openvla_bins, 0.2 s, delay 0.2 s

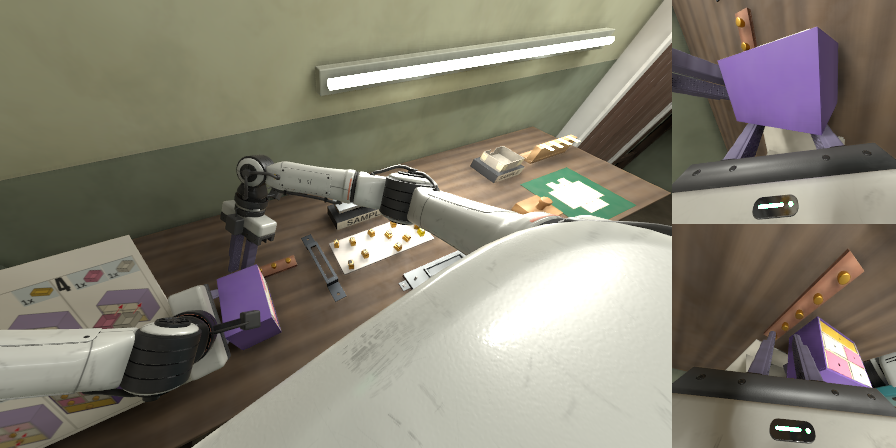R -240 117 561, -30 87 38, 81 45 -38, 32. L -249 195 497, -22 20 95, 36 93 -10, 70. Base. Camera 553, 0 -65 -76

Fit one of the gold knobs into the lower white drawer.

128 130 132 128 128 128 63 128 128 128 128 128 128 139 128 128 128
